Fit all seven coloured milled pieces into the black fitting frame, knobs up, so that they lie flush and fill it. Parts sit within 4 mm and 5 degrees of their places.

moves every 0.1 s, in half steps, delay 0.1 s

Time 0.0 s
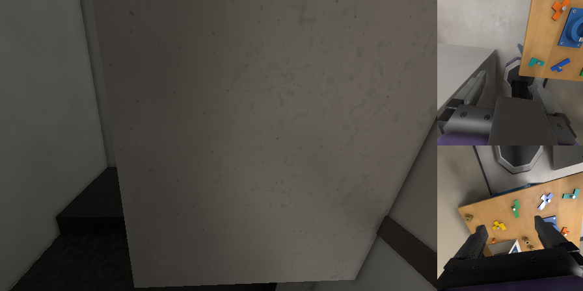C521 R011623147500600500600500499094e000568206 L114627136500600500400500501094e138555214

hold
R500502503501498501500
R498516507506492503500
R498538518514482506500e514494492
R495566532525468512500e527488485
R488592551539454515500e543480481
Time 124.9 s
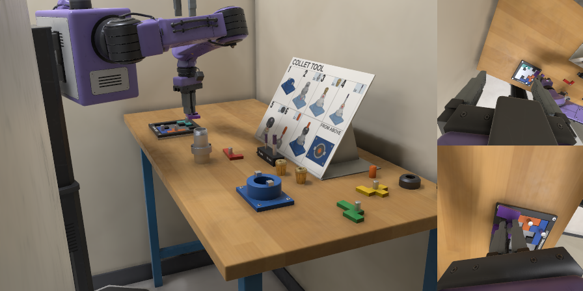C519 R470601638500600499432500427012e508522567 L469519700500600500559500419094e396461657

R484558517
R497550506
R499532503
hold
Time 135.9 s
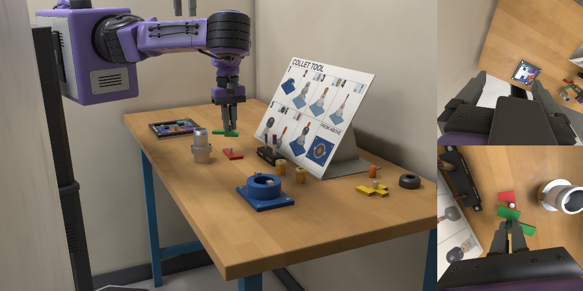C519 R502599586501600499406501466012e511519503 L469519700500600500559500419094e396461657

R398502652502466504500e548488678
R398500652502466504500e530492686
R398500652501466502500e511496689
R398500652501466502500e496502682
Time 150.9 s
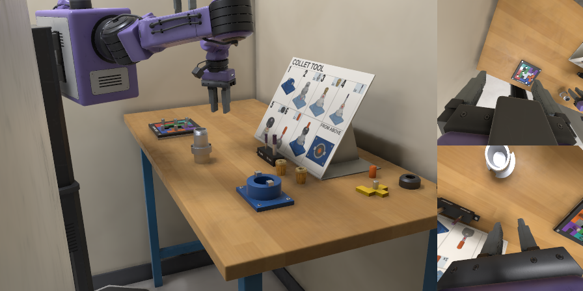C519 R505587582503600506415499553032e507515496 L469519700500600500559500419094e396461657

R617502367501520497500
R618502369499522498500
R620502368499522498500
R621502369499522498500
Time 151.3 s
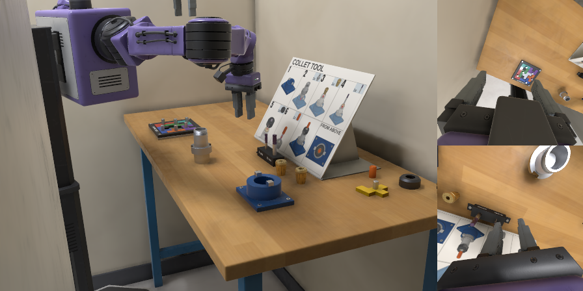C519 R524587562505600507421499562032e494525479 L469519700500600500559500419094e396461657

R621504369501520497500
R623504370501520497500
R624502372501520497500
R626502371501522497500
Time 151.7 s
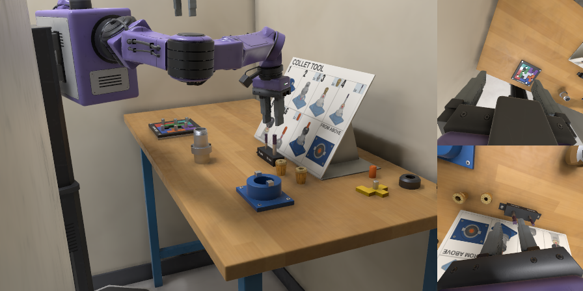C519 R542587544506599508428499570032e487530474 L469519700500600500559500419094e396461657

R627502373501522497500
R628500375501522497500
R629502376500520496500
R630506378500520496500
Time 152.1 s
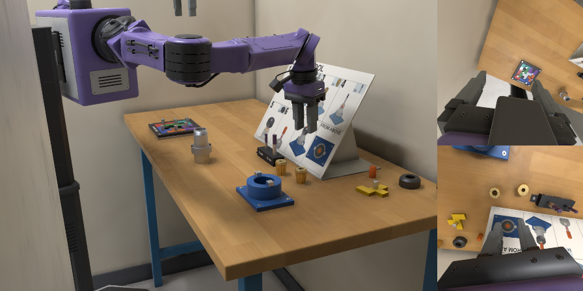C519 R562587525508599508436499577032e488530474 L469519700500600500559500419094e396461657

R632516379500520496500
R632540382500522496500
R629566385500520496500
R614588400500518496500
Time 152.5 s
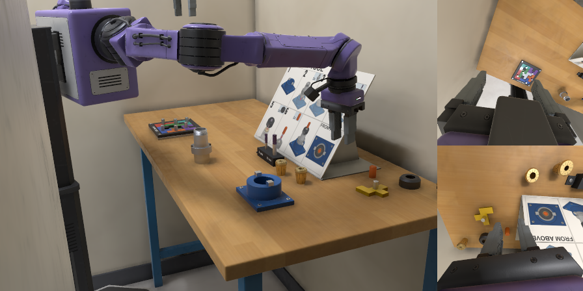C519 R582593508509599508445498583032e497523482 L469519700500600500559500419094e396461657

R595594419499514494500
R565578447
R538556468
R517532486
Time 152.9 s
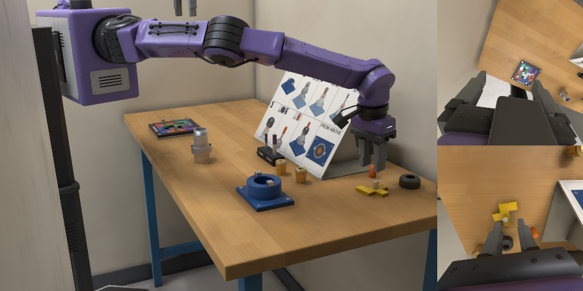C519 R594605498510599508450499587032e508525496 L469519700500600500559500419094e396461657

R508516494498502496500
R503506496
hold
hold
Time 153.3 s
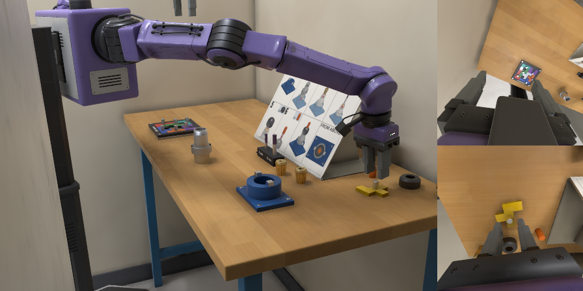C519 R595607497512599507451500587032e509526498 L469519700500600500559500419094e396461657

hold
R500510500
R498522501
R498534501
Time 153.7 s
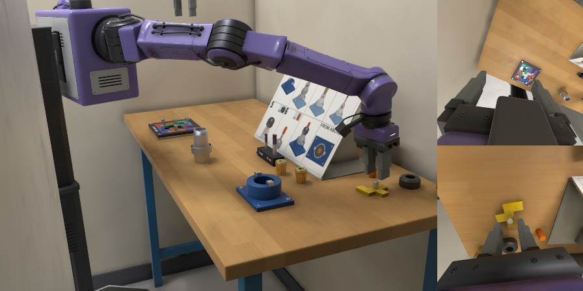C519 R595608497512599507451500587032e509527498 L469519700500600500559500419094e396461657

R500540500500500500492
R500536500
R500526500
R500514500
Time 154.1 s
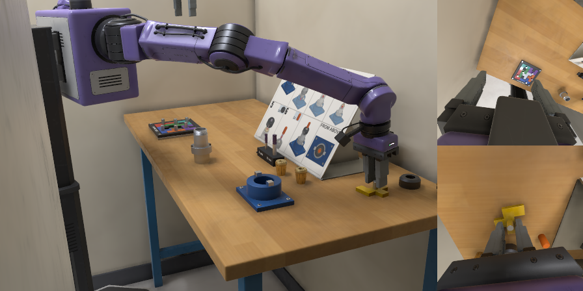C519 R595614497512599507451500587024e510530501 L469519700500600500559500419094e396461657

hold
hold
hold
hold
R500500500500500500476
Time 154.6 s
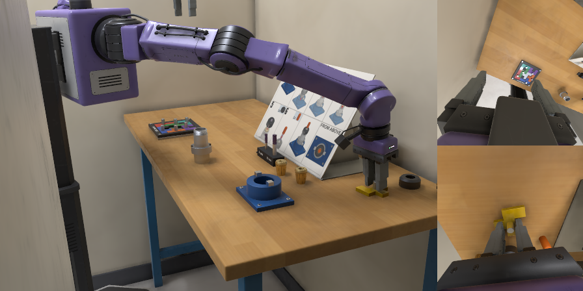C519 R595615497512599507451500587024e510530501 L469519700500600500559500419094e396461657

hold
hold
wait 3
R500492500
R498480501
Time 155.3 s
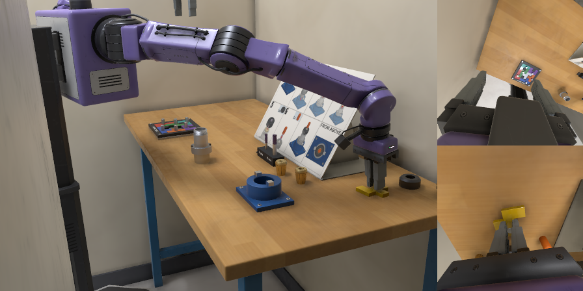C519 R595615497512599507451500587012e510530501 L469519700500600500559500419094e396461657

R498454501e487478475
R495428503500498500500e478466459
R482404512500490500500e462460438
R460392524500480500500
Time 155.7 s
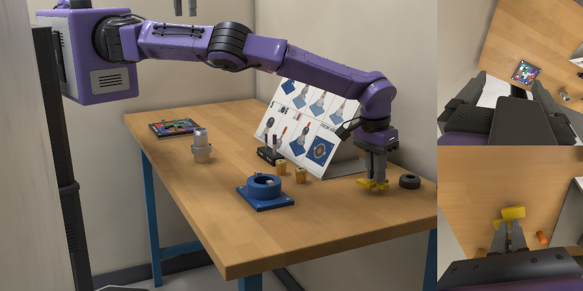C519 R594606497512599507450500586012e507526496 L469519700500600500559500419094e397461657

R430386542500466500500
R403386561500454500500
R382390577500444500500
R372398587500436500500
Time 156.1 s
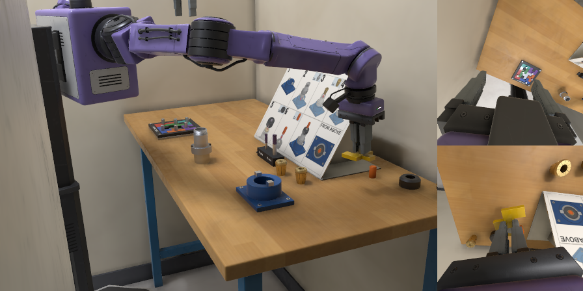C519 R582589505511599510433500574012e495524480 L469519700500600500559500419094e397461657

R369422591500434500500
R369448593498432501500
R369472595499432503500
R370486597499432503500
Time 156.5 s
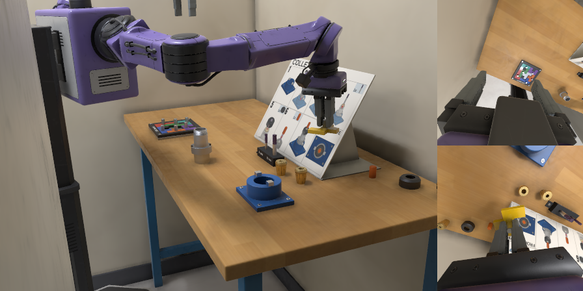C519 R562579519508599512412501547012e484532472 L469519700500600500559500419094e397461657

R372494600499430503500
R372500603501430502500
R372502605499430503500
R375502606501432502500
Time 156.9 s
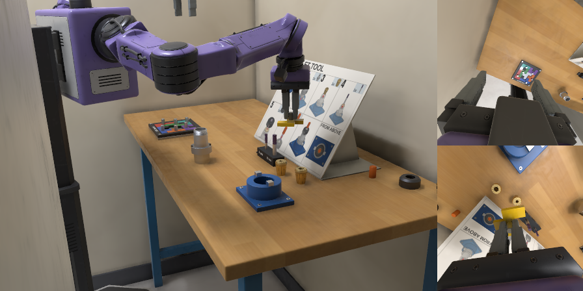C519 R542578534503599514401501513012e480534470 L469519700500600500559500419094e397461657

R377500609500432504500
R380500610500432504500
R382502611499430503500
R383502613501430502500
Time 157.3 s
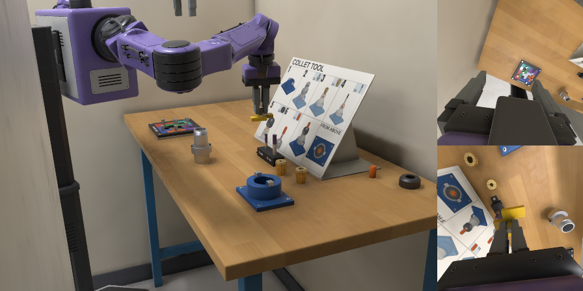C519 R524578550498599513403501478012e483532471 L469519700500600500559500419094e396461657

R386502613501432502500
R387502615502432504500
R391502618502432504500
R392502620501432502500
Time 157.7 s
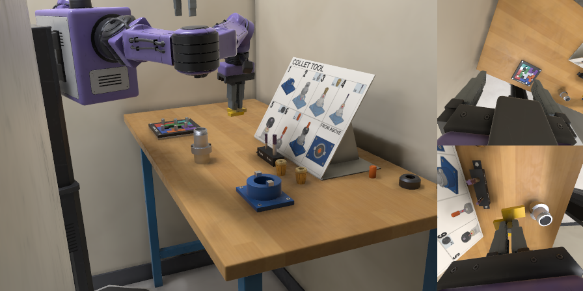C519 R507578568493599511417501445012e494524479 L469519700500600500559500419094e396461657

R393502621501432502500
R396500624501430502500
R399500625501430502500e576428659
R400500626500432504500
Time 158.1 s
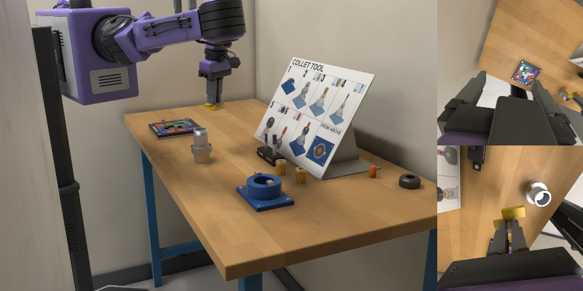C519 R492578586490599508441500419012e508510499 L469519700500600500559500419094e396461657

R402502630500432504500
R403502632502432504500e533466684
R406502634502432504500e518484686
R407506636502432504500e504500684
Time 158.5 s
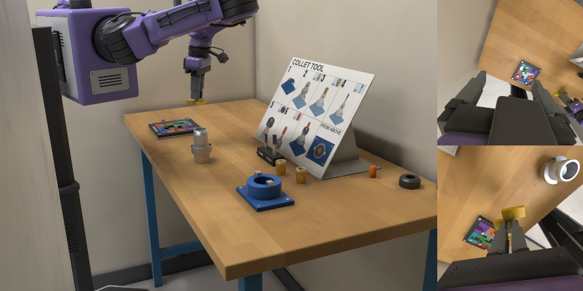C519 R478578605487599503473499404012e514503527 L469519700500600500559500419094e396461657

R408518638502432504500e490518685
R411538639501432502500e478536682
R415564637501434502500e464558678
R422586630501438502500e456578662
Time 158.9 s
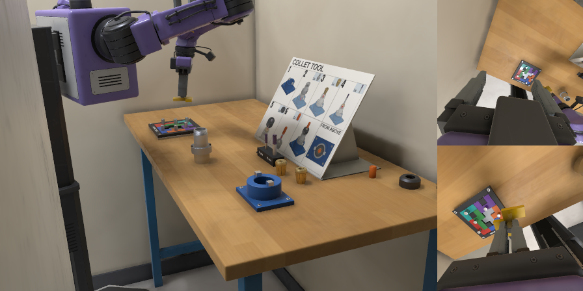C519 R464584628487599497513498401012e511507556 L469519700500600500559500419094e396461657

R435602608504448503500
R451610581504462503500
R467608549503476501500
R482600526e481570537
